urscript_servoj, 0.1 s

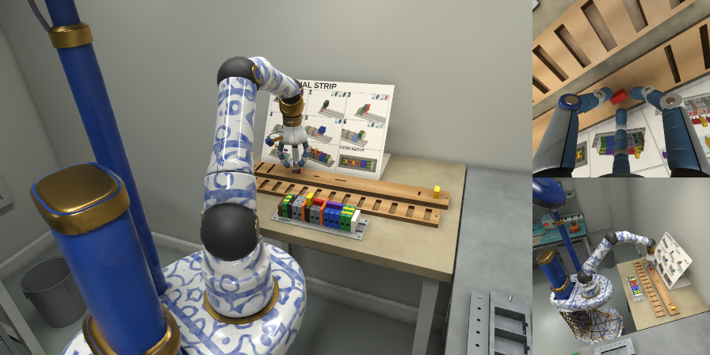R joints -44 47 -20 76 17 60 -29, 538 292 45, 0 1 -100, 65 76 0, 33, tips 0 -24 147, 21 12 147, -21 12 147. Torso joints 480. Base. Camera -259 -495 675, 56 65 -51, 72 -68 -9
servoj([-0.7612, 0.8141, -0.3576, 1.3288, 0.3043, 1.0498, -0.5085])
rq_move(197)
set_thumb([0.000, -0.024, 0.147])
set_index([0.021, 0.012, 0.147])
set_middle([-0.021, 0.012, 0.147])
set_torso([0.480])
set_base([0.000, 0.000, 0.0000])

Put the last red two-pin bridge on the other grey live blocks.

servoj([-0.7666, 0.8191, -0.3552, 1.3523, 0.3008, 1.0107, -0.5145])
rq_move(213)
set_thumb([0.000, -0.018, 0.147])
set_index([0.017, 0.010, 0.146])
set_middle([-0.016, 0.009, 0.147])
set_base([0.000, 0.000, -0.0001])
